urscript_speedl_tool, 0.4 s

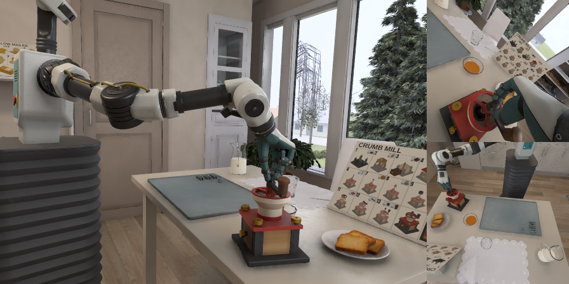R 161 181 778, 3 100 3, 75 -4 66, 13, tips 15 30 124, 24 60 125, 7 58 126, -10 42 56, -22 42 51. Base. Camera 1143, 0 12 99, 100 -3 0

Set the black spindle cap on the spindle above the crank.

speedl(in_tool([0.000, 0.000, 0.006, 0.00, 0.00, 0.00]), a=5)
rq_move(254)
set_thumb([0.000, 0.000, 0.000])
set_index([0.000, 0.000, 0.000])
set_middle([0.000, 0.000, 0.000])
set_ring([0.000, 0.000, 0.000])
set_little([0.000, 0.000, 0.000])
set_base([0.000, 0.000, 0.000])
